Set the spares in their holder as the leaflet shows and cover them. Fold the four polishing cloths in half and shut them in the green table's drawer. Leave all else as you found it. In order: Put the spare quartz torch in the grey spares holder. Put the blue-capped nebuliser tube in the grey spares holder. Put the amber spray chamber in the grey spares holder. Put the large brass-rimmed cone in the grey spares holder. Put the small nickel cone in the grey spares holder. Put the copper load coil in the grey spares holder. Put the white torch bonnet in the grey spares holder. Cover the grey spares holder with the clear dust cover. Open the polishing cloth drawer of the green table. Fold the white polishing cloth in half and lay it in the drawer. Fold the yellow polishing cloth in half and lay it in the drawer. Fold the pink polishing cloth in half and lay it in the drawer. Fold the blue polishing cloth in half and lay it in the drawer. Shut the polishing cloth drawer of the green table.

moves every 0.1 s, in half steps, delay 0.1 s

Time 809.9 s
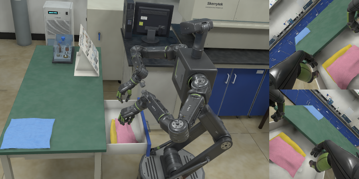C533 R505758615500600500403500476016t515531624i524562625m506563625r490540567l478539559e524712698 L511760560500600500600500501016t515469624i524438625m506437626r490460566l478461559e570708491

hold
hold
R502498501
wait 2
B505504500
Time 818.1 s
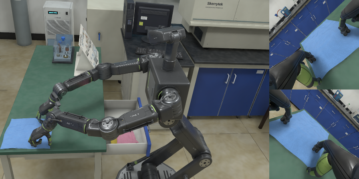C533 R395769566511599502403512477059t515509624i524584625m506584625r490540567l478539559e472710619 L400772517512599500599488502059t515491625i524416625m506416625r490460566l478461559e490711490

Ri500501500
hold
Li500499500m500499501
Rm500501500
hold
R507504504i500502500m500501501 L505502503
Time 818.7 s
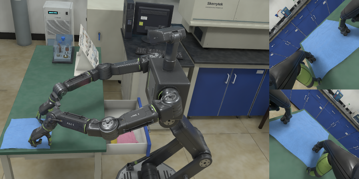C533 R395770566511599503403512477060t515509624i524584625m506584625r490540567l478539559e472710619 L400772517512599500599488502060t515491625i523416625m506416625r490460566l478461559e490711490

R510502506 L510502506
R517502510m500501501 L517502510
R526504515i500499500 L526502515
R532504521m500497500 L533502519
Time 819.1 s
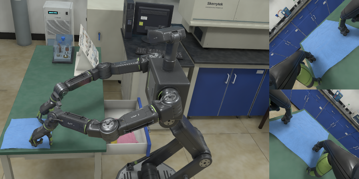C533 R396769566511599503403511477063t515509624i524585625m507589626r490540567l478539559e472710621 L402772518511599500599489502062t515491625i524415625m506413626r490460566l478461559e491712489

R537504524m499495500 L536502521m501503500
R539502525m499493500 L538500522m501504500
R539500525m499493500 L540500523m501505500
R539500525m499494500 L538500522
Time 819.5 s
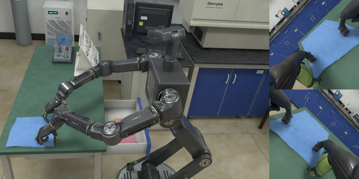C533 R403769571511599503403511477061t515509624i524584625m506586626r490540567l478539559e472712632 L409772522512599500599488502061t515491625i524415625m506414626r490460566l478461559e493713484

R538500522 L538500522
R536500521m500497499 L537500519m500503500
R536500521 L537500519500500500500
R536498521 L536498521m500503499
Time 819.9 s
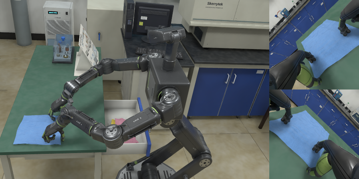C533 R411770576511599503403512478059t515509624i524585625m506582625r490540567l478539559e474713641 L416772527512599500599488502060t515491625i524415625m507416626r490460566l478461559e496714480

R536498521m500501500 L536498521
R534498522m500503500 L535498520m500500499
R535498520 L535498520m500498500
R535498520i499498500 L535500520i500501500
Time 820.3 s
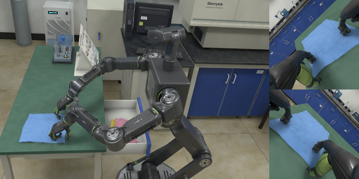C533 R418770580511599503403512478060t515509624i524585625m506583625r490540567l478539559e476713649 L424772531512599500599488502060t515491625i523415625m507418624r490460566l478461559e497715478

R535500520 L535500520
R535500520 L536500521
R536502521 L536500521
R536502521 L536500521
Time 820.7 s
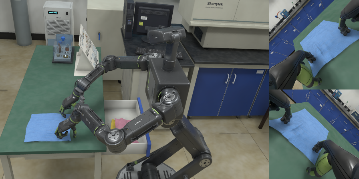C533 R425770584511599503403512478060t515509624i523585625m506584625r490540567l478539559e479714656 L430772535511599500599489502061t515491625i523414625m507416625r490460566l478461559e499717476

R536502521 L536500521i501503501
R536500521i500496501m500500501 L536500521
R536500521 L535500520i501504500
R536500521 L536500521
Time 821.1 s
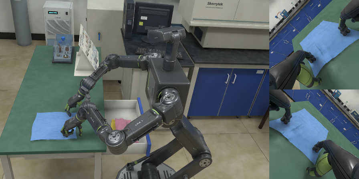C533 R433770589511599503403511478061t515509624i524586626m506585625r490540567l478539559e483715663 L438772540511599500599489502061t515491625i524414626m507416625r490460566l478461559e500718476

R536500521i500497500 L536500521
R536500521i500500499 L535500520i500502500
R537500519499500497500i500502499m500497499 L535500520
R533500519 L535500520
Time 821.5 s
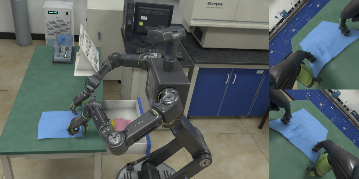C533 R440770593511599503403511478060t515509624i523582625m506586626r490540567l478539559e486715669 L446772545512599500599488502060t515491625i524416625m507416625r490460566l478461559e500720476

R529500517m500497500 L531500518
R525498512 L524500514i499502500
R517498510 L518500508
R510500506m500498500 L513500505i500502500
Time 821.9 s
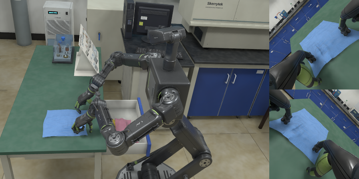C533 R446770597512599503403512478060t515509624i524584625m506584625r490540567l478539559e490715673 L451772548512599500599488502060t515491625i523416625m507416625r490460566l478461559e500722477

R506500501
hold
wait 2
R509500501 L506500501
R512500503 L512500503
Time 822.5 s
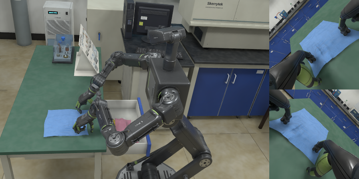C533 R447770597512599503403512478060t515509624i524584625m506584625r490540567l478539559e491714674 L452772549512599500599488502060t515491625i523416625m507416625r490460566l478461559e501722477

R519500504501500498500 L519500504501500498500
R524500507 L522500506
R530500508500500496500m499499500 L526500506499500497500
R532500509 L530498508500500496500
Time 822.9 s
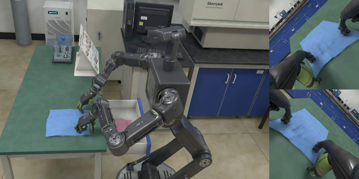C533 R450770598512599503403512477060t515509624i524584625m507584625r490540567l478539559e492715676 L455772550512599500599488502060t515491625i524415625m507416625r490460566l478461559e501723477

R534500508 L533498507500500496500
R534498508502500497500 L533498507
R534498508m500497500 L530498508499500497500
R534498508500500496500 L530498508
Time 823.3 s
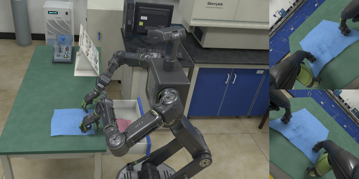C533 R457770600514599503404514477060t515509624i524584625m506585625r490540567l478539559e494714678 L462772551514599500599486502060t515491625i524416625m507416625r490460566l478461559e502724478

R534498508 L533498507500502496500
R532498509 L533498507
R532496509501500498500m501499500 L533498507
R533496507502500497500 L531498506501498498500i500500499
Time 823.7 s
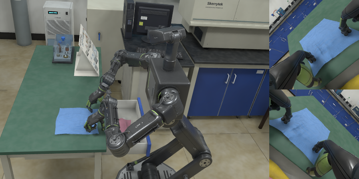C533 R464770602516599504404516477060t515509624i524584625m506583625r490540567l478539559e497714681 L469772553516599500599484502059t515491625i524417625m507416625r490460566l478461559e502725478

R533498507m501501500 L530498508499500497500
R533500507499500497500m500501500 L530500508499500497500i500499500
R533502507m500501500 L533502507
R534502508502500497500 L533502507500500496500i500499501
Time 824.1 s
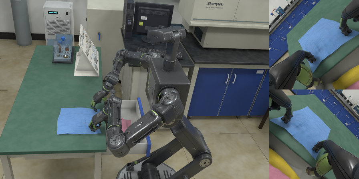C533 R470770604517598504404518478060t515509624i524585625m507584625r490540567l478539559e500714684 L475772555517598500598483502060t515491625i524417625m507416625r490460566l478461559e502727480

R534500508 L534502508
R534500508502500497500i500499501m499498501 L534500508
R532498509500500496500 L533500507500500496500i500506500
R528498507 L526500506i500507500
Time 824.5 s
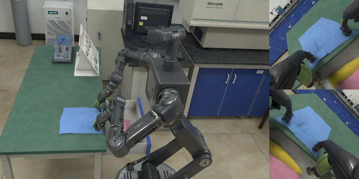C533 R477769606518598505404519478061t515509624i524585625m507586625r490540567l478539559e502714686 L481771557518598500598482502062t515491625i524411625m507416625r490460566l478461559e502729481

R520498505m500497500 L520498505
R515500502501500498500 L513498501i500505500
L507498500i500501500
Ri500499499 Li500498500
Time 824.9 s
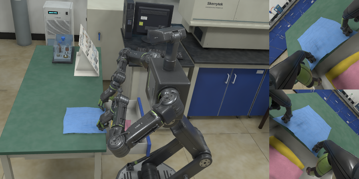C533 R481769608520598504405520478060t515509624i524585626m506584626r490540567l478539559e504714687 L486771558520598500598480502059t515491625i524418625m507416625r490460566l478461559e502731483

Rm500501499 Li500497500
hold
R503498499m500501500 Li500498500
R501494498 L501494498501502498500i500498500
R499490497 L499492497
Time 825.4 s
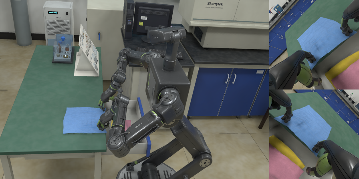C533 R482769608520598505405521478060t515509624i523584625m506584625r490540567l478539559e504714687 L486771558520598500598480502060t515491625i524416625m507416625r490460566l478461559e502731483

R495488497 L497490498
R492486498 L495488497
R489490498 L491492495i500501500
R486496496 L487496495
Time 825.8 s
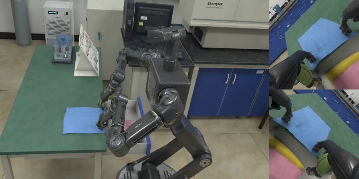C533 R480767608520598505405521478060t515509624i523584625m506584625r490540567l478539559e504713687 L485769558521598500598479501060t515491625i524415625m507416625r490460566l478461559e502730482

R482498494 L482498494
R480498495 L481498493
R481498496 L482498494
R484498495500500500500 L484498495
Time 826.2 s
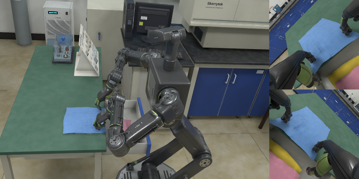C533 R476767607520598505405521478060t515509624i523584625m506584625r490540567l478539559e502713686 L480769557521598500598479502060t515491625i524416625m507416625r490460566l478461559e502729481

R486502496 L487502495
R490506497 L491508495
R495508497 L495508497
R499506497 L499506497
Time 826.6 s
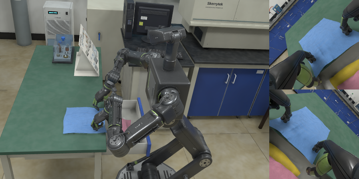C533 R473768606521598505405521478060t515509624i523584625m506584625r490540567l478539559e501713685 L477771556521598500598479502060t515491625i524416625m507416625r490460566l478461559e502728481

R501502498 L501504498
L501500498
hold
Li500499500
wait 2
R502498497
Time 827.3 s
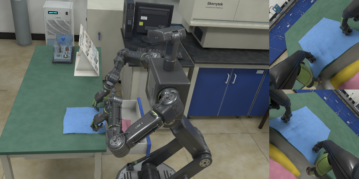C533 R472769606521598505405521478060t515509624i523584625m506584625r490540567l478539559e501714685 L477771556521598500598479501060t515491625i524416625m507416625r490460566l478461559e502729481

L501500498
hold
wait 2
R501500498
R502502497 L502500497
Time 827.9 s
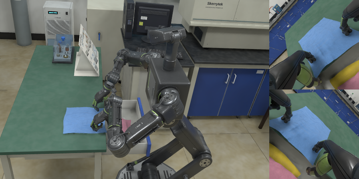C533 R472769606520598505405521478060t515509624i523584625m506584625r490540567l478539559e501714685 L477771556521598500598479501060t515491625i524416625m507416625r490460566l478461559e502729481

R504502498 L504502498
R504504500
hold
hold
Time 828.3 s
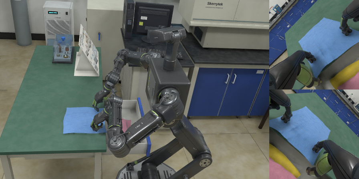C533 R472769606520598505405520478059t515509624i523584625m506584625r490540567l478539559e501714685 L477771556521598501598479501060t515491625i524416625m507416625r490460566l478461559e502729480

Ri500501501
Rm501502501 Lm499499501
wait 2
R505502499 L504502498
R508502498 L505502499
R512502500 L513502498
R518502501i501500500m500501500 L517502498
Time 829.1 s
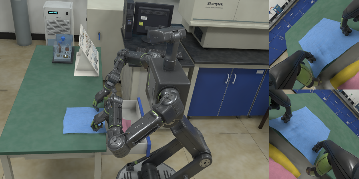C533 R473769606519598504405520478061t515509624i523585626m507585625r490540567l478539559e501714685 L477771556520598501598480501061t515491625i524415625m506415625r490460566l478461559e502729480

R522500501 L521502500
R523500500m500498500 L523502500m500503500
R521500500m500497500 L522500501m500504500
R521500500i499499499m500496500 L521500500m500505500
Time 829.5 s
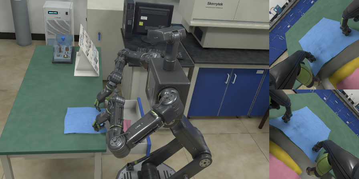C533 R476769606520598505405520478062t515509624i524585626m507587625r490540567l478539559e502714685 L481771556520598500598480501062t515491625i524415625m506413625r490460566l478461559e503729481

R516500500 L518500501m500504500
R514500499501500498500m500497500 L514498499m500503500
Rm500497500 L510498499
Lm500501500
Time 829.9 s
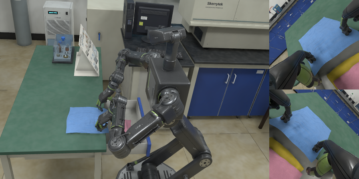C533 R479769607520598505405521478060t515509624i523584625m507585625r490540567l478539559e503714686 L484771557521598500598479501060t515491625i524415625m506417625r490460566l478461559e503730481

Lm500499500
R503498499m499498500 Lm500498500
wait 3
Lm500498500
Rm501500500
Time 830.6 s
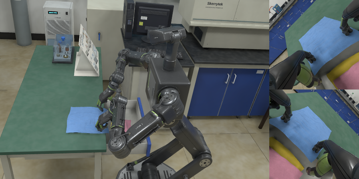C533 R479769607521598505405521478059t515509624i523584625m506583625r490540567l478539559e503714686 L484771557521598500598479501060t515491625i524415625m506416625r490460566l478461559e503730481

hold
Rm500501500 L503500499
Rm500501500 Lm501499500
hold
Rm500501500 L503502499
hold
Rm500502500
Lm500499500
L503502499m500500501
Li500501500
Rm500501501
Lm500499500
Lm500499500
Li500499500
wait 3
Rm500502500
L505502499
L509502501
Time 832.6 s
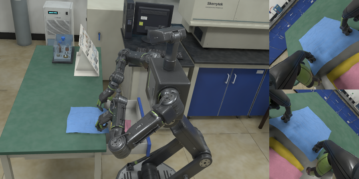C533 R479769607521598505405521478060t515509624i523584625m506584626r490540567l478539559e503714686 L484771557521598500598479502060t515491625i523416625m506416625r490460566l478461559e503731481

L512502500
Rm500502500 L514502499
L514502499m500502501
L513502501i500501500m500503501
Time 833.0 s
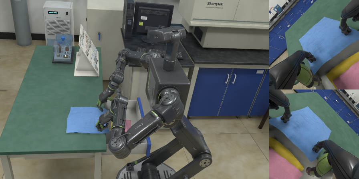C533 R479769607521598505405521478060t515509624i523584625m506584625r490540567l478539559e503714686 L485771557520598500598480502062t515491625i523415625m506413625r490460566l478461559e504731481

Lm500505501
hold
Lm500506500
hold
